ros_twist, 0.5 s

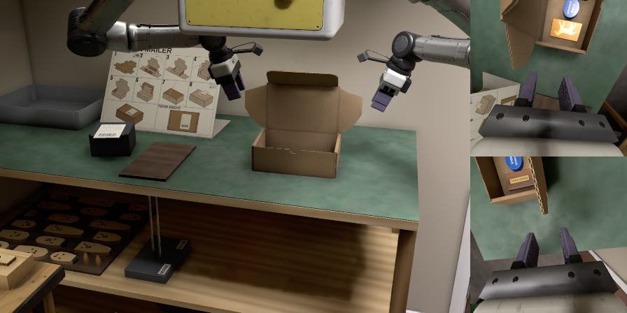R 434 -227 1021, 0 38 -92, 100 4 1, 40. L 346 165 1050, 21 -31 -93, -98 -7 -20, 40. Base. Camera -1067 -268 1468, 88 27 -39, 29 -96 -1

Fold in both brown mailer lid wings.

right_twist: {linear: {x: 0.001, y: 0.000, z: 0.000}, angular: {x: -0.02, y: -0.01, z: 0.00}}
right_gripper: {position: 0.040}
left_twist: {linear: {x: 0.127, y: 0.055, z: -0.050}, angular: {x: -0.10, y: 0.30, z: -0.06}}
left_gripper: {position: 0.040}
cmd_vel: {linear: {x: 0.000, y: 0.000}, angular: {z: 0.000}}
